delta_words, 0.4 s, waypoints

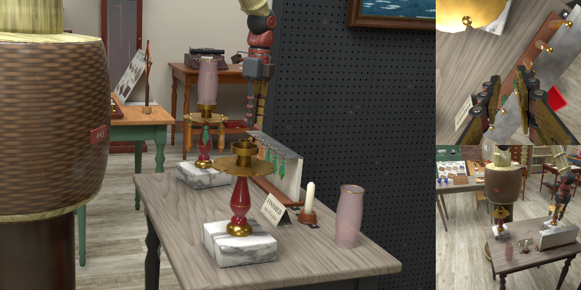R 124 305 1440, 0 100 0, 61 0 79, 22. Base. Camera 524, 1 26 96, 100 -6 0

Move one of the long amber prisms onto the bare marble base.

R right 4 down 16 away 83 ccw 27 B500500500
